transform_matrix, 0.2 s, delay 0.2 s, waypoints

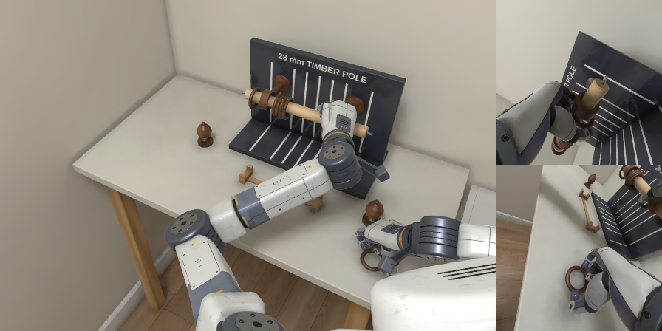R 470 93 8, 0 0 -100, 61 80 0, 31, tips 16 15 109, 16 78 108, 6 43 71, -10 40 63, -21 39 57. L 693 268 179, 61 44 -65, -76 10 -64, 35, tips 15 -12 125, 15 -80 126, 6 -43 72, -10 -41 64, -21 -40 57. Base. Camera -138 130 866, 65 28 -71, 38 -93 -2
right matrix: -0.796 0.606 0.002 0.470 0.606 0.796 -0.001 0.093 -0.002 0.000 -1.000 0.008; gripper: 0.031; thumb: 0.016 0.015 0.109; index: 0.016 0.078 0.108; middle: 0.006 0.043 0.071; ring: -0.010 0.040 0.063; little: -0.021 0.039 0.057
left matrix: 0.224 -0.758 0.612 0.693 -0.890 0.096 0.445 0.268 -0.396 -0.645 -0.654 0.179; gripper: 0.035; thumb: 0.015 -0.012 0.125; index: 0.015 -0.080 0.126; middle: 0.006 -0.043 0.072; ring: -0.010 -0.041 0.064; little: -0.021 -0.040 0.057
base: 0.000 0.000 0.000

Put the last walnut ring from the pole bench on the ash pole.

right matrix: -0.795 0.606 0.003 0.470 0.606 0.795 0.000 0.093 -0.002 0.001 -1.000 0.038; gripper: 0.016; thumb: 0.016 0.021 0.107; index: 0.017 0.073 0.106; middle: 0.006 0.043 0.066; ring: -0.010 0.041 0.059; little: -0.021 0.041 0.054
left matrix: 0.224 -0.759 0.612 0.694 -0.891 0.096 0.445 0.268 -0.396 -0.645 -0.654 0.179; gripper: 0.033; thumb: 0.015 -0.014 0.125; index: 0.015 -0.078 0.126
